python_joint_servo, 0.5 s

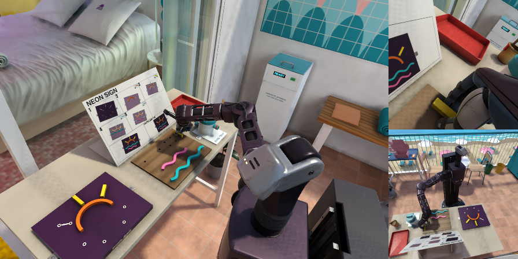R joints 101 77 -121 81 61 -68 118, 459 -559 24, 25 9 -96, -13 -98 -12, 17, tips 12 15 105, 18 46 105, 4 43 102, -7 27 56, -16 28 52. Torso joints 626. Base. Camera 139 314 812, 21 -74 -64, -94 -33 8
arm.servo_j([1.768, 1.337, -2.120, 1.410, 1.067, -1.181, 2.062])
arm.gripper.move(0.017)
arm.move_thumb(0.012, 0.015, 0.105)
arm.move_index(0.018, 0.046, 0.105)
arm.move_middle(0.004, 0.043, 0.102)
arm.move_ring(-0.007, 0.027, 0.056)
arm.move_little(-0.016, 0.028, 0.052)
torso.move(0.626)
base.move(0.000, 0.000, 0.000)

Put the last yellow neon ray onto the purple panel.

arm.servo_j([1.767, 1.338, -2.120, 1.412, 1.066, -1.181, 2.064])
arm.gripper.move(0.000)
arm.move_thumb(0.013, 0.025, 0.105)
arm.move_index(0.018, 0.044, 0.104)
arm.move_middle(0.004, 0.041, 0.101)
arm.move_ring(-0.008, 0.027, 0.057)
